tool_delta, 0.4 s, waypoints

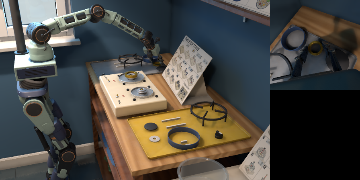R 148 807 2088, 29 80 53, 88 0 -47, 59. Base. Camera 1667, 0 44 90, 100 1 0

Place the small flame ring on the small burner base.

R490512447501500498490 B500500500
